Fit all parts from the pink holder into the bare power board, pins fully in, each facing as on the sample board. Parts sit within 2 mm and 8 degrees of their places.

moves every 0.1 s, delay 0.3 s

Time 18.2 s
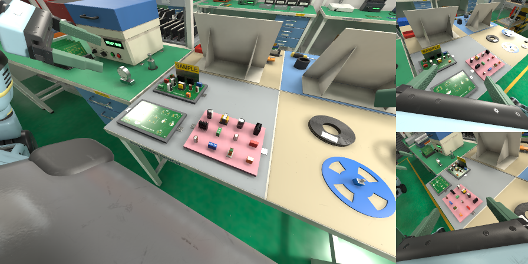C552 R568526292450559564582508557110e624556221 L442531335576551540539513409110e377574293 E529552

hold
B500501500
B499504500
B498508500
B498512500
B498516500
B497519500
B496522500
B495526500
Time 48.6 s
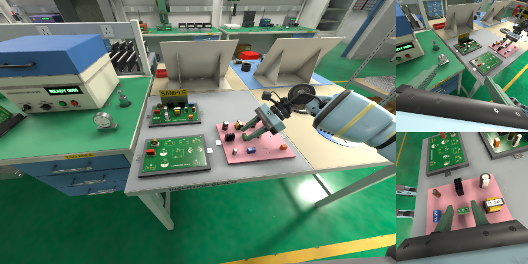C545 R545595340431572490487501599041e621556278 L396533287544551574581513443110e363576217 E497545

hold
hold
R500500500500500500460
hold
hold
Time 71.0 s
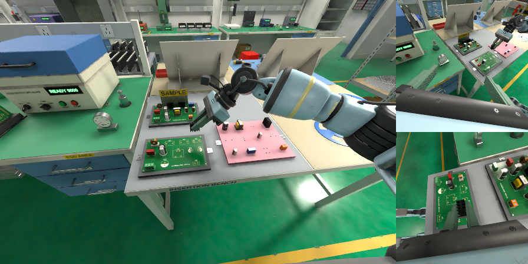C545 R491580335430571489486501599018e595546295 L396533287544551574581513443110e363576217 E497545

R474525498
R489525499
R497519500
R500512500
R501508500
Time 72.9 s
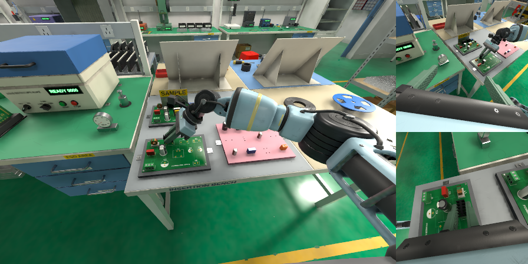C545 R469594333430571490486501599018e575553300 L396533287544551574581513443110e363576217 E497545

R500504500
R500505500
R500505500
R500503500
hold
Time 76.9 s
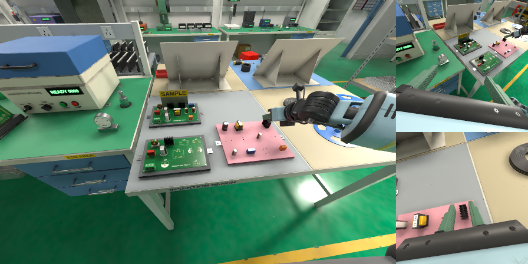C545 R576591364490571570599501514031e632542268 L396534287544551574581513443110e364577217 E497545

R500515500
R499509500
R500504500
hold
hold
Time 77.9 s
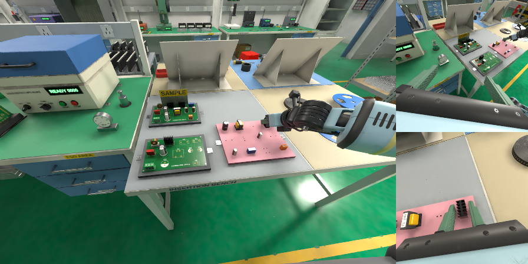C545 R576597364491571570599500513025e631543268 L396533287544551574581513443110e363576217 E497545

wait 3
R500489500
R498477499500499500500
R488464497500495500500
R475459495500489500500
R457470490500480500500e495486506
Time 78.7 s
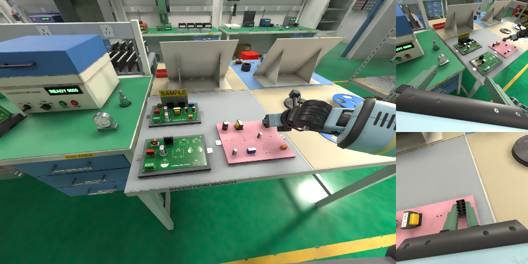C545 R576595363491571570599500513018e632542268 L396533287544551574581513443110e363576217 E497545

R442485486500473500500e491490511
R435495484500470500500e488496515
R434499483500469500500e485499518
R435500482500469500500e482499520
R436500481500469500500e477499523
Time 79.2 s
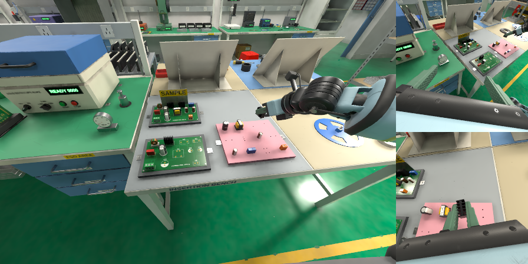C545 R559580359472571565592500540018e630536270 L396533287544551574581513443110e363576217 E497545

R436501481500469500500
R436501481500469501500
R437501481499469501500
R438500480500469500500
R439503480500469500500
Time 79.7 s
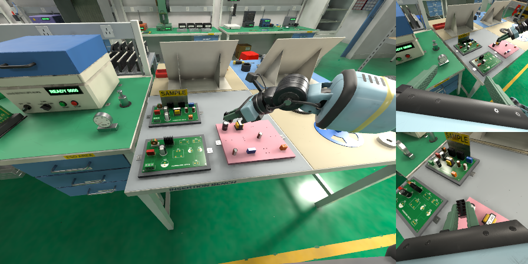C545 R524580349441571539555500583018e618536282 L396533287544551574581513443110e363576217 E497545

R443507481500471500500
R457517485500478500500e459515516
R472526490501485500500e471517509
R487526495e485515504
R496520499500498500500e494510501
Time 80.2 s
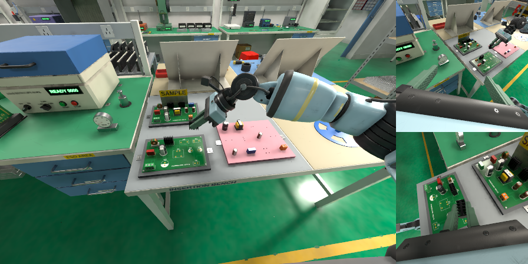C545 R491581338429571500501501600018e595544296 L396533287544551574581513443110e364576217 E497545

R501512500
R501507500
R501504501
R500503501
hold
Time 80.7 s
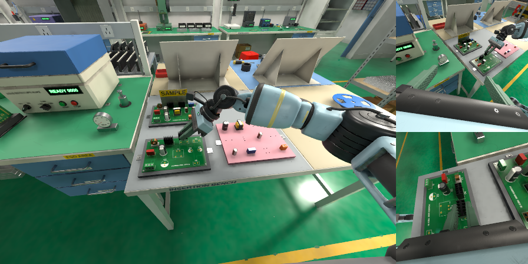C545 R483592335430571490487501599018e587550298 L396533287544551574581513443110e363576217 E497545

hold
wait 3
R501501499
R501502499
R501503499
hold
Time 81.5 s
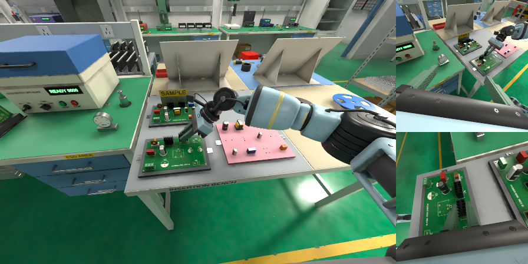C545 R483594335430571491488501599018e587551298 L396533287544551574581513443110e363576217 E497545

R500502500
R500502500
R500503500
R500503500
R500504500
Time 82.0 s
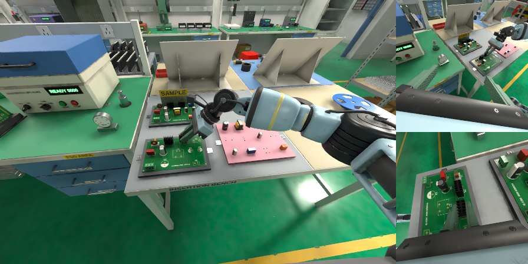C545 R484595335430571491488501599018e587551298 L396533287544551574581513443110e363576217 E497545

R500505500
R500504500
hold
hold
R500503499500500500510
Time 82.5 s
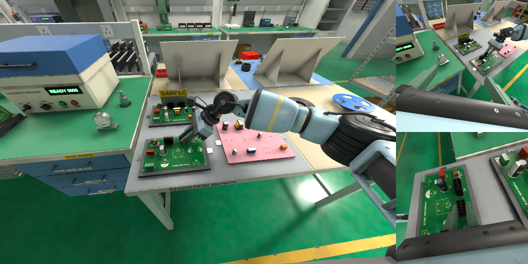C545 R484596335430571491488500599018e587552298 L396533287544551574581513443110e363576217 E497545

R500503499500500500507
R500501500
hold
hold
hold
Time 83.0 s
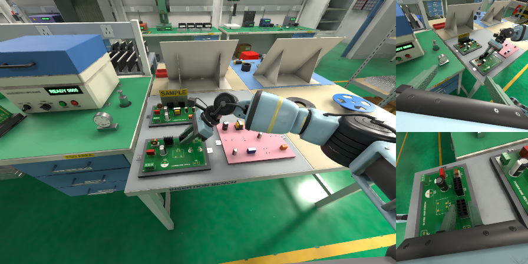C545 R484597335429570491488500599024e587553297 L396533287544551574581513443110e363576217 E497545

R500485500
R504471499
R522465494500500499500
R541469487500500499504
R555480484
R562494482500499499500e552495473
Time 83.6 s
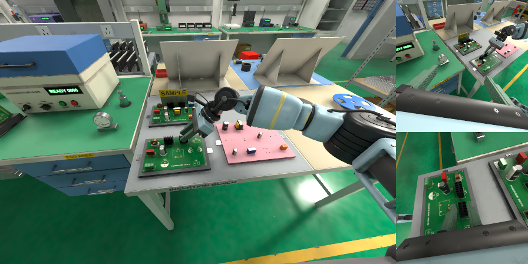C545 R484591335430570491488500599025e588550297 L396533287544551574581513443110e364576217 E497545

R565501481e551498468
R563504481500499499500e547501465
R554512483e539503467
R542519486499499499500e528506473
R525522492
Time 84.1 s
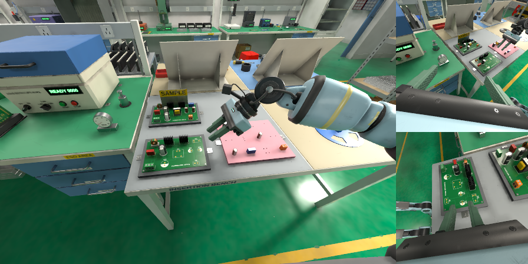C545 R513583327431572491487500599029e613545286 L396533287544551574581513443110e364576217 E497545

R509520498
R501513500500500499500
R500504500
hold
hold
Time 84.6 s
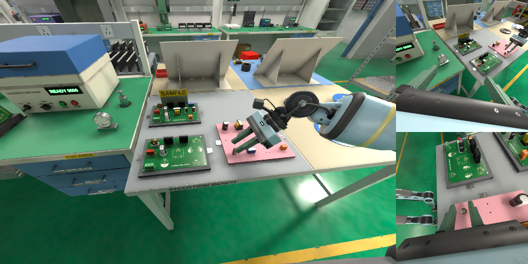C545 R531591321431572490487501599029e626548274 L396533287544551574581513443110e363576217 E497545

hold
R500506500
R500512500
R500514499
R500513500
R500509500
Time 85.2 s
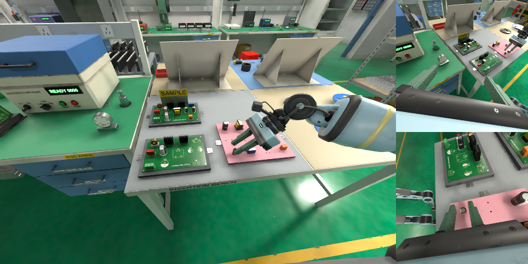C545 R531594321432573491487501599029e626550274 L396533287544551574581513443110e363576217 E497545

R500505500
hold
hold
R500500500500500500471
hold
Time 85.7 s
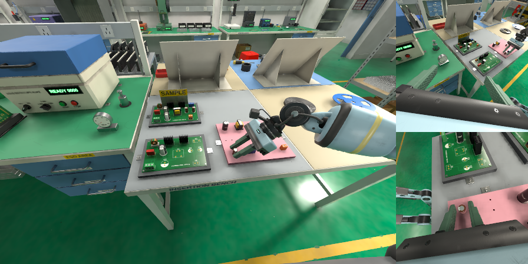C545 R531598321432573491487501599029e626551274 L396533287544551574581513443110e363576217 E497545

hold
hold
hold
hold
hold
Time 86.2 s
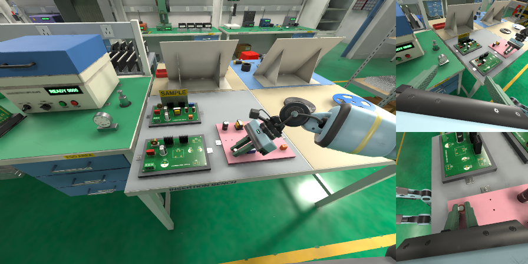C545 R531599321432573491487501599015e626551274 L396533287544551574581513443110e363576217 E497545

hold
R500488500
R498474500500502500500
R489464502500511500500
R479462504500521500500e500476502
R476474505500525500500e499473503
R476488504500525500500
R477495504500525500500
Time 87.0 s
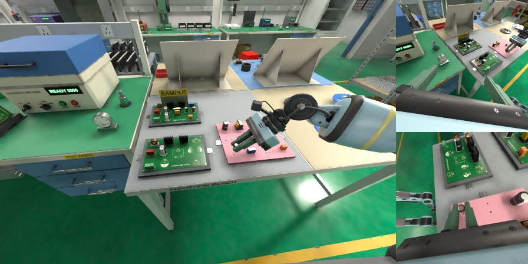C545 R529589321432573495494501600014e626548274 L396533287544551574581513443110e363576217 E497545

R478496504500524500500
R479498503500524501500e484486514
R480500504500524501500
R479500504500525500500
R477501504500528500500
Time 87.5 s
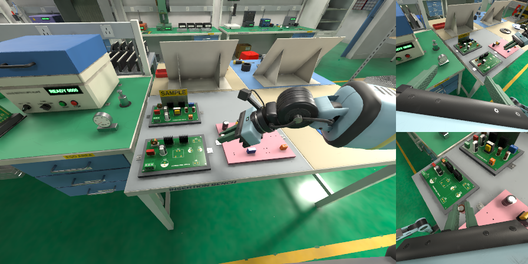C545 R516581324438573529542500591014e620535280 L396533287544551574581513443110e364576217 E497545

R475499504500530500500e456500529
R472501504500534500500e440499532
R470505504500537500500e428501531
R472513502500535500500e429507524
R478523501500529500500e439513515
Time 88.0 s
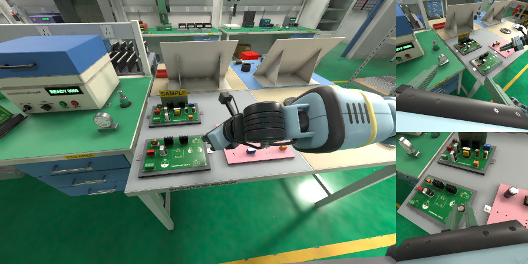C545 R505582325457573552577500564014e606535290 L396533287544551574581513443110e364576217 E497545

R487525500501518500500
R496523500500507500500
R500516500
R500510500
R500505500
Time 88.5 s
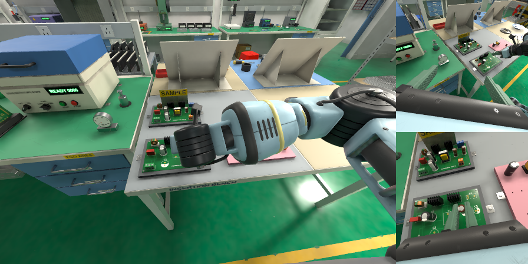C545 R492590326490573568599500514014e574539301 L396533287544551574581513443110e364576217 E497545

R500503500
R500502500
hold
hold
hold
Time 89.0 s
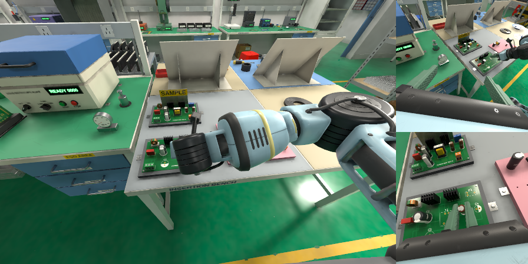C545 R492595326491573568599500513014e573543301 L396533287544551574581513443110e363576217 E497545

hold
R500501500
R501502499
R501503499
R500503500
R500502501
R500502500
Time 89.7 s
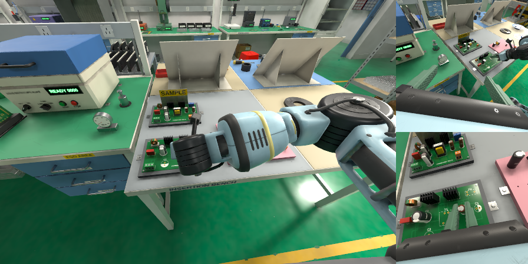C545 R492596326491573567599500513014e573543301 L396533287544551574581513443110e363576217 E497545

R500503500
R500504500
R500504500
R500505500
hold
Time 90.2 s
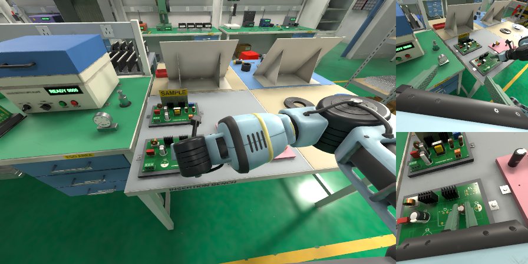C545 R492597326491573568599500513014e573544301 L396533287544551574581513443110e363576217 E497545

hold
hold
R500503500500500500510
R500503500500500500507
hold
hold
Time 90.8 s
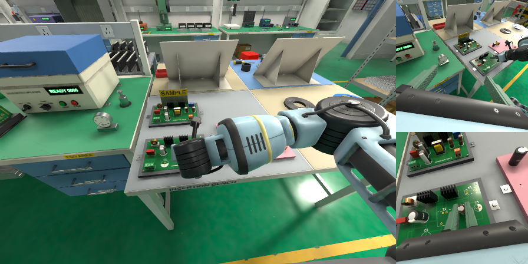C545 R492598326491573568599500513014e573545301 L396533287544551574581513443110e363576217 E497545

hold
hold
R500487500
R502472501500498500500e507481500
R511463508500490500500e528474496
R522463516500480500529e552477489
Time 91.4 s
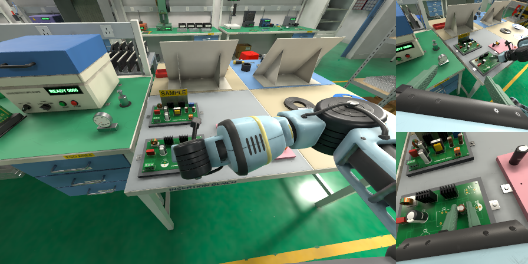C545 R492598326491573568599500513021e573544301 L396533287544551574581513443110e363576217 E497545

R531474521500472500500e569484480
R535490523500467500500e571494473
R533497521500469500500e559493472
R528500518500474501500e542493476
R524499516501478501500e529496481
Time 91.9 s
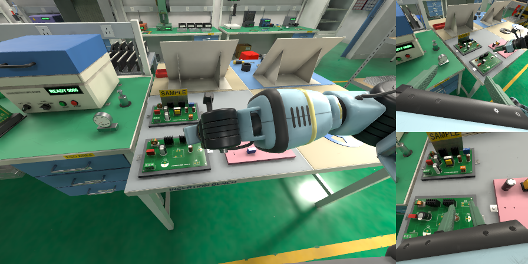C545 R502583334470573561590500544047e599535294 L396533287544551574581513443110e364576217 E497545

R524500514501479500500
R524500514500479500500
R523500513500480500500
R521500512500481500500
R522501512500480500500e504524498
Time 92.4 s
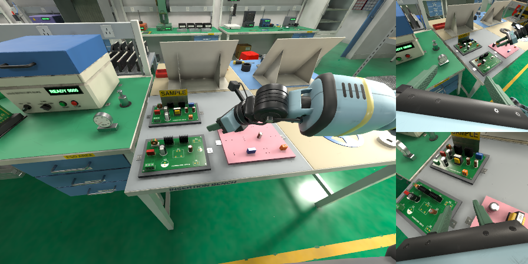C545 R517582343445572542561500579050e616533283 L396533287544551574581513443110e364576217 E497545

R525501514500478500500e501532500
R529502515500475500500e494532504
R530503515501474501500e485527511
R529508515501474501500e479520513
R528515513500476500500e473511518
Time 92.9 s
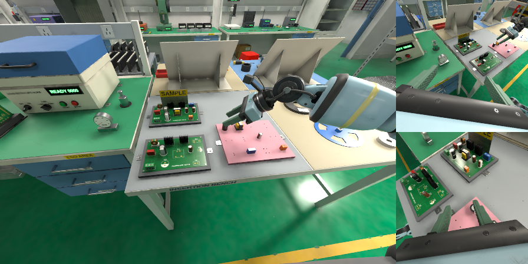C545 R528582349434572521531501595050e618542282 L396533287544551574581513443110e364576217 E497545

R519518509500484500500e479506513
R509517504500492500500
R503512501
hold
hold
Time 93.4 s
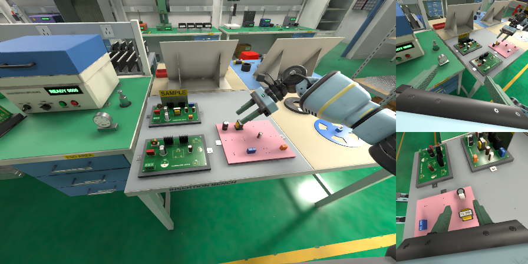C546 R542587357430570492489501599050e608552288 L396533287544551574581513443110e364576217 E497545

hold
R500500500
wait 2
R500507501
R499514501501500500500
R499517501
